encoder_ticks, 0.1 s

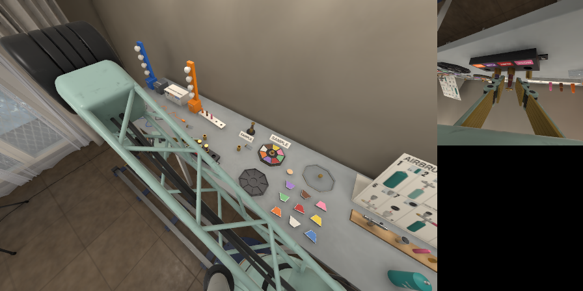R joints -77 62 95 -56 76 159, 448 598 76, 69 -59 -43, 65 76 0, 34. Torso joints 146. Base. Camera 46 243 767, 53 27 -81, 45 -89 0
1173,2755,3132,1414,2917,3862,34,146,0,0,2048

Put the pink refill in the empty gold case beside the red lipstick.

1159,2735,3120,1435,2941,3840,34,146,0,0,2048
